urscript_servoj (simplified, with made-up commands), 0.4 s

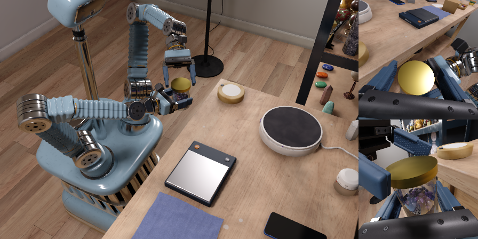R joints -59 -10 -18 138 118 18 38, 355 80 861, 44 88 -17, 89 -45 0, 70. L joints -42 -26 -8 119 9 43 147, 350 70 931, 49 -73 -48, -83 -56 0, 88. Torso joints 243. Camera 804 -837 1743, -32 63 -70, 89 46 1
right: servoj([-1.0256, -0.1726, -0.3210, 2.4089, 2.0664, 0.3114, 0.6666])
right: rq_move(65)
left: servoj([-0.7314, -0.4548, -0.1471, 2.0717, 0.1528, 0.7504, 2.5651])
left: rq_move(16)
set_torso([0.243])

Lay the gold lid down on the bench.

right: servoj([-1.0256, -0.1736, -0.3207, 2.4086, 2.0663, 0.3113, 0.6667])
right: rq_move(91)
left: servoj([-0.7307, -0.4555, -0.1499, 2.0714, 0.1511, 0.7493, 2.5575])
left: rq_move(143)
